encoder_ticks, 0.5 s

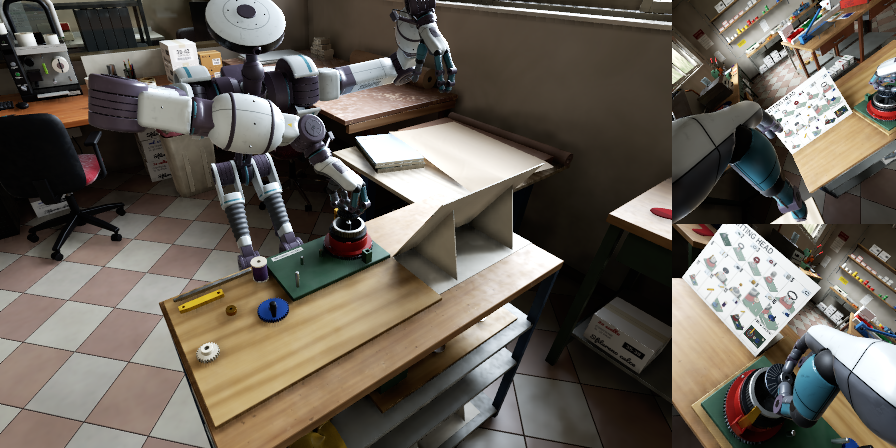R joints 141 30 -111 120 59 -59 79, 664 68 149, 5 2 -100, 91 41 6, 6, tips 24 39 133, 27 76 135, 9 56 78. L joints 123 95 -49 123 96 -95 30, 477 483 424, 0 0 -100, -100 0 0, 119, tips 21 14 152, 30 -130 154, 6 -130 154. Torso joints 397. Base. Camera 1467 -424 746, -72 41 -56, 49 87 0
3651,2390,789,3419,2720,1379,2951,6,24,39,133,27,76,135,9,56,78,3451,3124,1494,3447,3144,967,2385,119,21,14,152,30,-130,154,6,-130,154,397,0,0,2048

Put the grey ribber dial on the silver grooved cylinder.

3638,2389,786,3421,2703,1378,2958,0,26,54,126,29,62,128,9,56,78,3452,3125,1494,3447,3144,967,2385,119,21,14,152,30,-130,154,6,-130,154,397,0,0,2048
